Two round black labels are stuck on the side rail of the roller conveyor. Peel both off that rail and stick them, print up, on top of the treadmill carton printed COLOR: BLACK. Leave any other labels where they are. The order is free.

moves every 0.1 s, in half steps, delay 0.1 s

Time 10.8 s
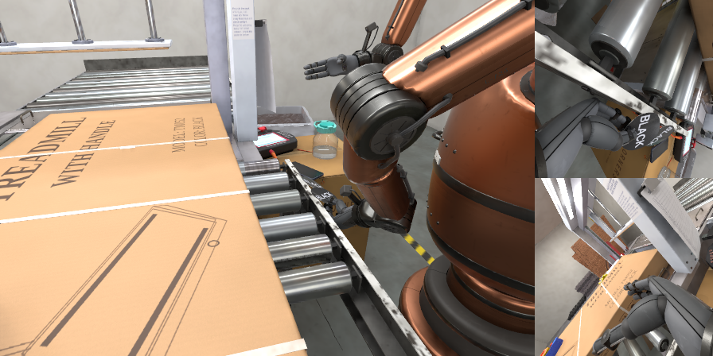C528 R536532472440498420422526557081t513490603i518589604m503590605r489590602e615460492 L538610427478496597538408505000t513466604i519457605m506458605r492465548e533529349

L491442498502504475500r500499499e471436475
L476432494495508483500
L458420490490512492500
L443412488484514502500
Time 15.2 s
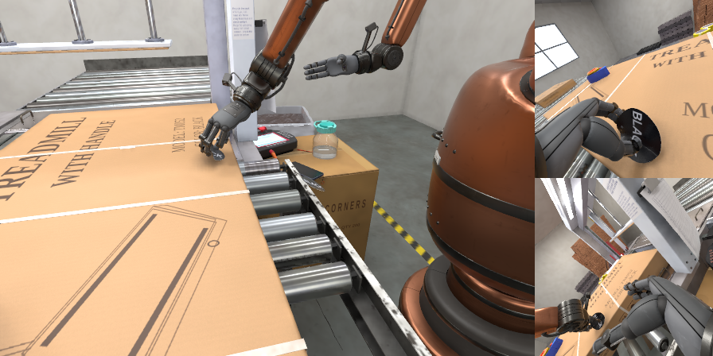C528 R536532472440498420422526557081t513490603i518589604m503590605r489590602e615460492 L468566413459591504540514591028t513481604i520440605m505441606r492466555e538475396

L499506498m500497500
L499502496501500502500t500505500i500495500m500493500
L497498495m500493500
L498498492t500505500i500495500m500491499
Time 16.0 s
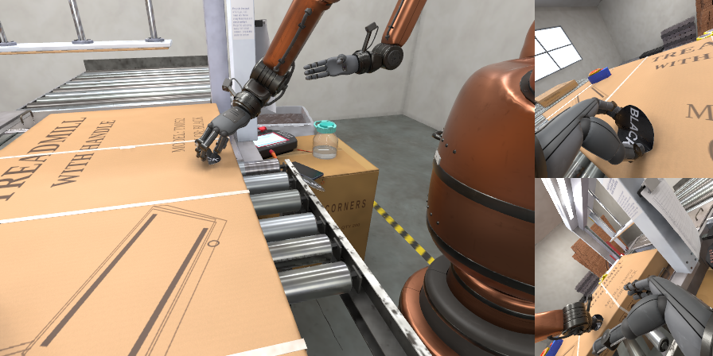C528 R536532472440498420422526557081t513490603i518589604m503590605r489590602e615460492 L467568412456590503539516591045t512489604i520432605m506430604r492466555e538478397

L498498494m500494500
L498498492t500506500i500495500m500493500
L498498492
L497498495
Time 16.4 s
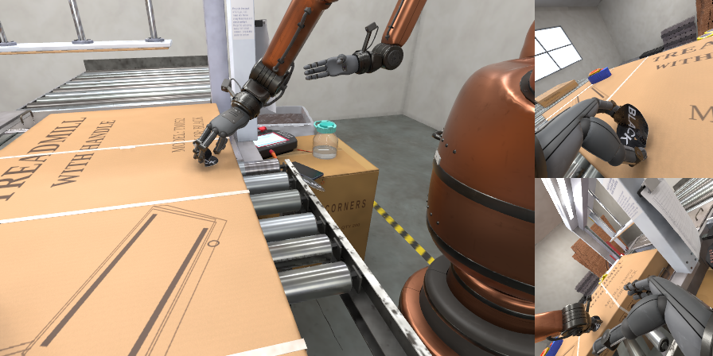C528 R536532472440498420422526557081t513490603i518589604m503590605r489590602e615460492 L467568410456590503538516591058t512495604i520427605m505422604r492466555e538477396

Lm500500501
Lm500501501
Lm500503501
Lm501503500
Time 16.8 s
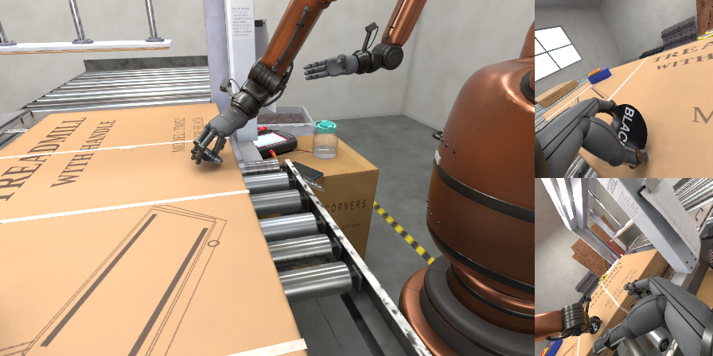C528 R536532472440498420422526557081t513490603i518589604m503590605r489590602e615460492 L466567410456590503538516591063t512497604i520424605m505420605r492466555e537477396

Lm501503500
Lm501503500
Lm500502500
Lm500502500
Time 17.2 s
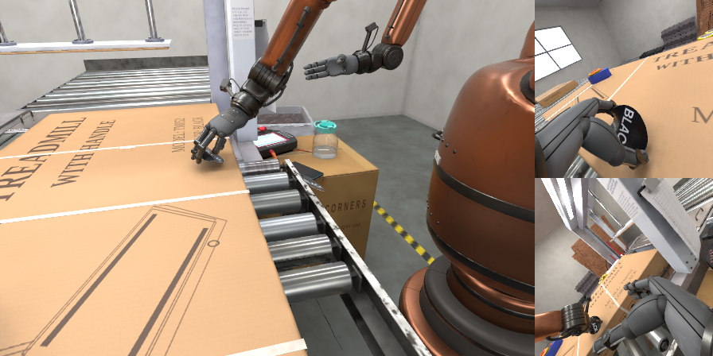C528 R536532472440498420422526557081t513490603i518589604m503590605r489590602e615460492 L466567410456590503538516591061t512497604i520424605m506423605r492466555e537477396

hold
hold
hold
Lm499500500
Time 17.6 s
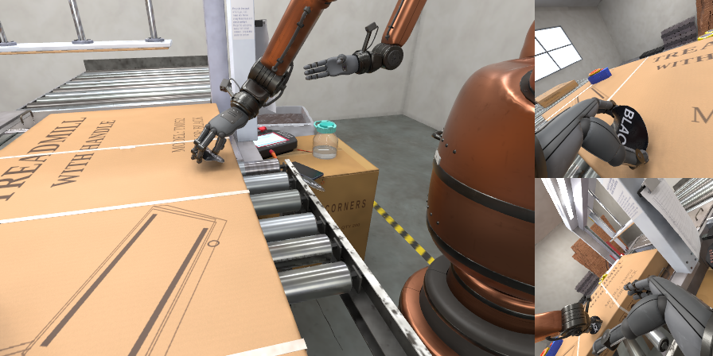C528 R536532472440498420422526557081t513490603i518589604m503590605r489590602e615460492 L466567410456590503538516591060t512497604i520424605m506425605r492466555e537477396

L502502499
L502506499
L500506500
hold
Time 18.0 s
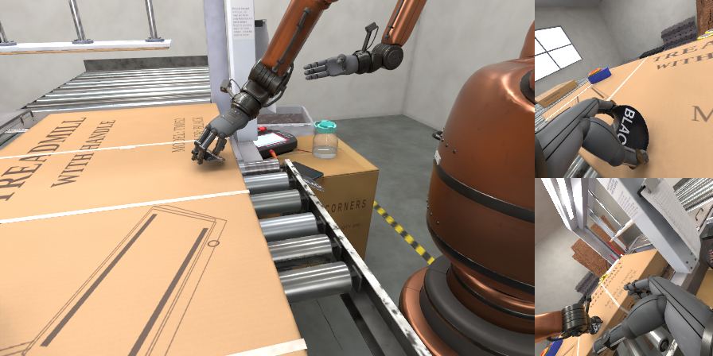C528 R536532472440498420422526557081t513490603i518589604m503590605r489590602e615460492 L466568410456590503538516591060t512497604i520424605m505425605r492466555e537477396

hold
Lt501500501m500499500
Lt501497501i500501501m501500500
L504496499t500493500i500503500m500502499
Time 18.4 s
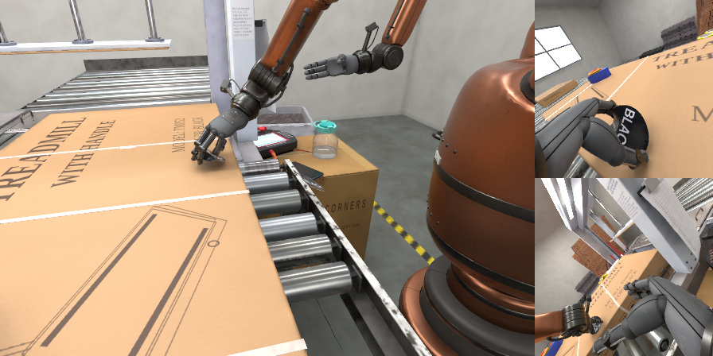C528 R536532472440498420422526557081t513490603i518589604m503590605r489590602e615460492 L466568410456590503539516591060t512497604i520424605m505425605r492466555e537477396

L508490498t500488500i500506500m500505499r500500498
L507490494t500487500i499506500m500506500
L505494488m500504500r500500497
L503502489t501491499i500507500m500507500
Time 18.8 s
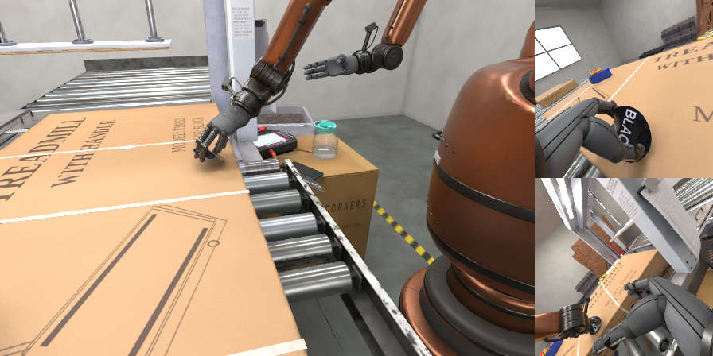C528 R536532472440498420422526557081t513490603i518589604m503590605r489590602e615460492 L467567409456590503539516591046t513487605i520429605m505429605r492466554e538475396

L501508489t500492498i500508499m500507499r500500498
L500510492t500492498i500508499m500508499r500500498
L500510494t500497500m500505500r500500498
L497508495t500501500r500500498
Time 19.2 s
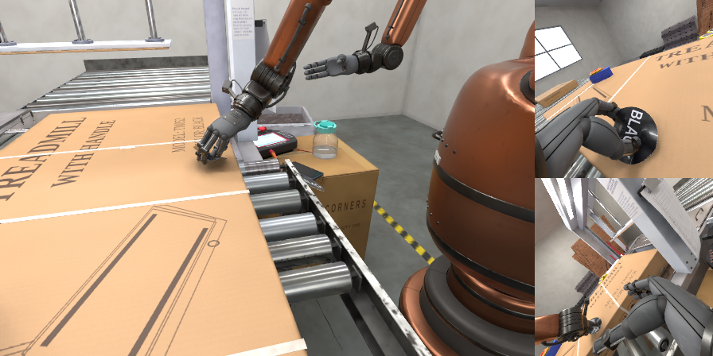C528 R536532472440498420422526557081t513490603i518589604m503590605r489590602e615460492 L468568407456590503538516591028t513477603i519438605m505437604r492466551e537475395

L493506496t500502501r500499499
L492504494
L494504493t499500500m500501500
L494504493t499501500r500500502
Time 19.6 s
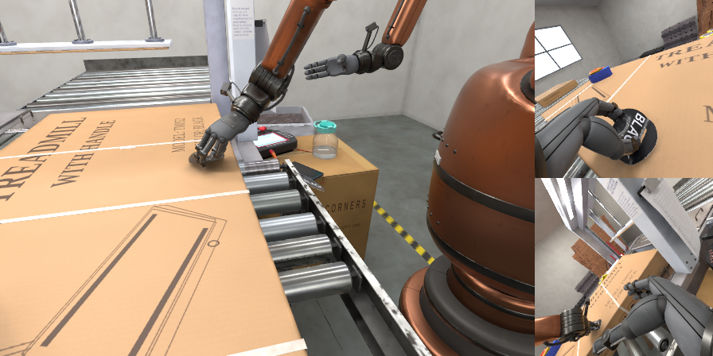C528 R536532472440498420422526557081t513490603i518589604m503590605r489590602e615460492 L467569406456590503538516591027t514479604i519440605m505439605r492466549e537476395

L496504493t499505501i500497501m500497501r500501504
L496504493t499509501i501494501m500494501r500501505
L498504492r500500504
L498504492t498513500i500493500m500490500
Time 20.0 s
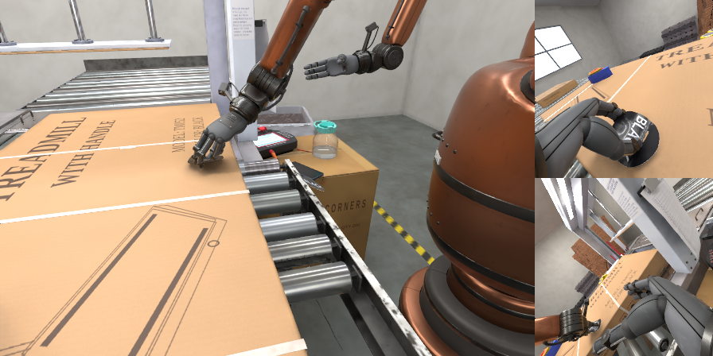C528 R536532472440498420422526557081t513490603i518589604m503590605r489590602e615460492 L466569405456590503538516591031t514481604i520437605m505438605r492466553e536476394

L497504490t498511500i500498500m500492500r500500501
L498504492t498516500i500494500m500491500
L498504494t497514500i500497500m500498500
L497506497t497518499i500493500m500495500
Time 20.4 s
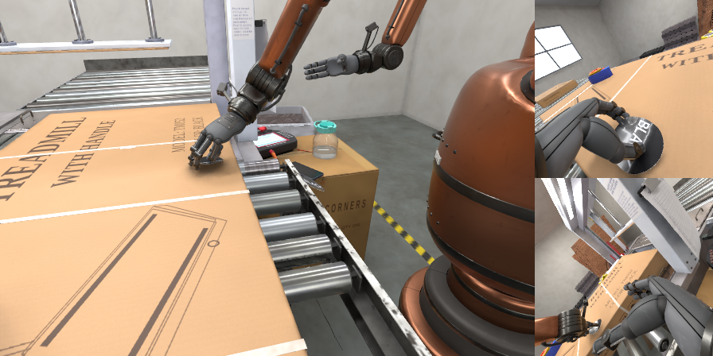C528 R536532472440498420422526557081t513490603i518589604m503590605r489590602e615460492 L465568403456590503538516591046t514489604i520431606m505429605r492466555e536475393

L499506498t496517498
Lt496515498
L501508502
Lt495509498
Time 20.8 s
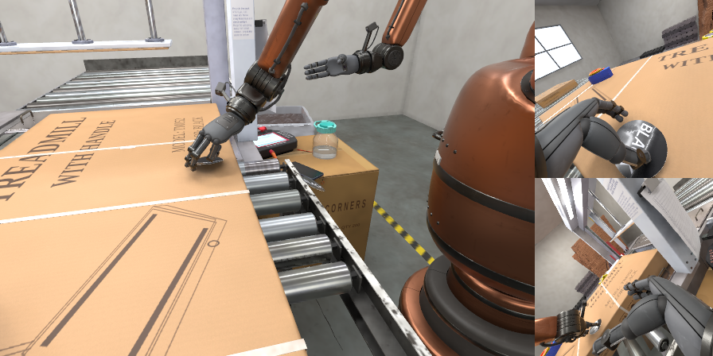C528 R536532472440498420422526557081t513490603i518589604m503590605r489590602e615460492 L464568402456590503538516591062t514500604i520425606m505425605r492466555e535475393

Lt495507498
L502508501498500499500t495506498
L494506491497500495500t495505498
L484504477496500491500t495504499
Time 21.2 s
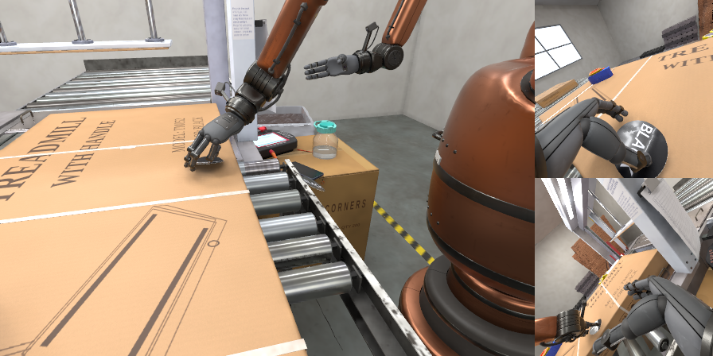C528 R536532472440498420422526557081t513490603i518589604m503590605r489590602e615460492 L464568402456590503538515591065t514502604i520425606m505424605r492466555e535475392

L477504461496502493500t495500500
L473504453t496495501
L470506481498500499500t496492501
L468506519t497491500
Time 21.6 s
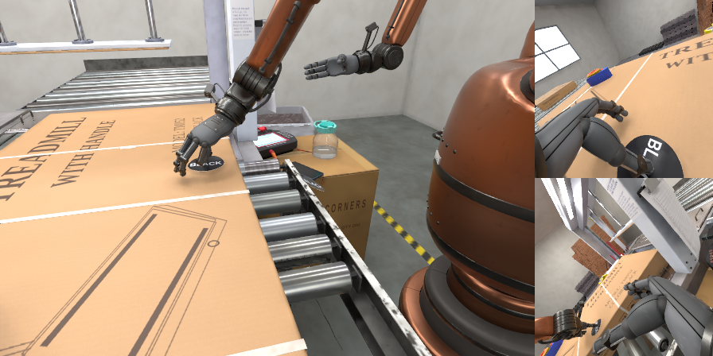C528 R536532472440498420422526557081t513490603i518589604m503590605r489590602e615460492 L460568395460592503540515591070t512508603i520425606m505424605r492466555e533475388

L483506544t499491500
L503508551t502493500
L526506545t503497500
L544506532e520488530
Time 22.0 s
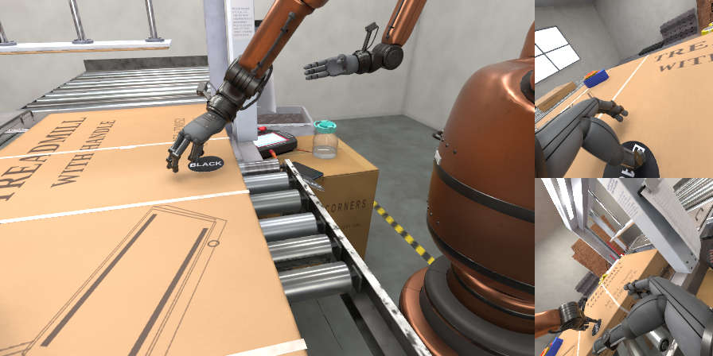C528 R536532472440498420422526557081t513490603i518589604m503590605r489590602e615460492 L456568402461592502540515591057t509494603i520425606m505424605r492466555e533481389

L551504511t501503501
L551502491t500504501
L539502469t499504501
L525502454t498504500
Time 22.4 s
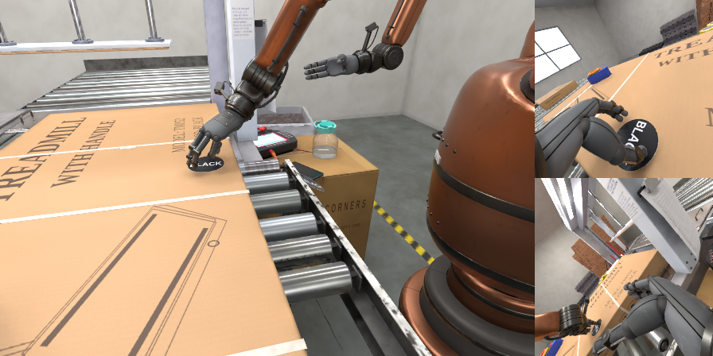C528 R536532472440498420422526557081t513490603i518589604m503590605r489590602e615460492 L466568405460592502540515591056t514493604i520425606m505424605r492466555e536476394

L503504448
L480504449t496501500
L464504464
L454504481t496498500
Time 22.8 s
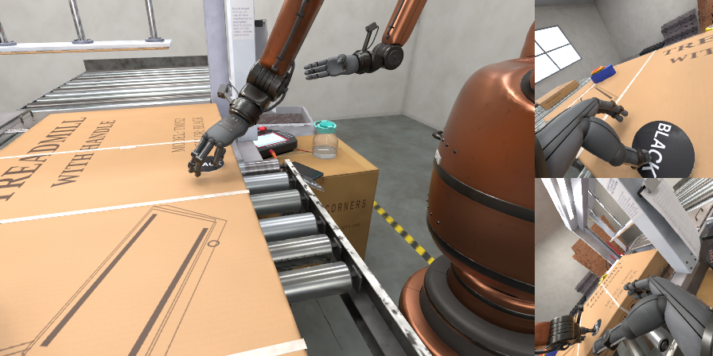C528 R536532472440497420422526557081t513490603i518589604m503590605r489590602e615460492 L467568395460592502540515591062t515499604i520425606m505424605r492466555e535471390

L466504490t497496500
L486506495
Lt499495501
hold
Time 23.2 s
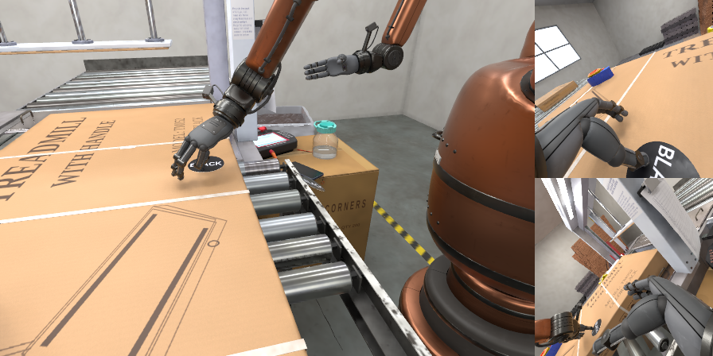C528 R536532472440498420422526557081t513490603i518589604m503590605r489590602e615460492 L460568393461592502540515591062t511499604i520425606m505424605r492466555e533474387

L498504499t501491501i500503500m500505500
L497494495505502497500t501487500i500511500m500512500
L495480489513506493500m500512500
L496466493522510490500t501490500i500511500m500507500
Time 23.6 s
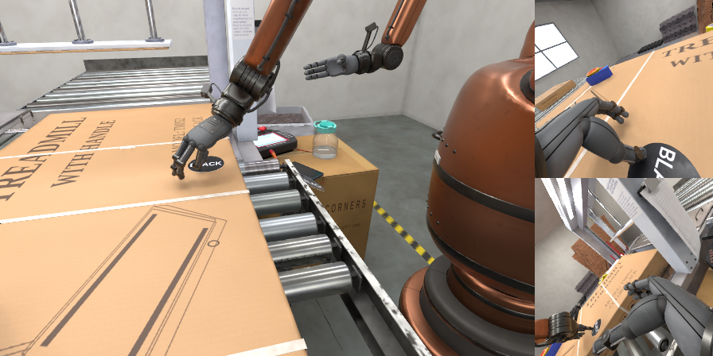C528 R536532472440498420422527557081t513490603i518589604m503590605r489590602e615460492 L460567392463593506541511590046t512490605i520431606m505432605r492466555e532472386

L502462499527510487500t501497500i500505500m500505500
L512466515529510486500t500497500i500504500
L521474532531510486500t500501500m500501500
L526478543531512486500t500495499i500504499m500503499r500500499
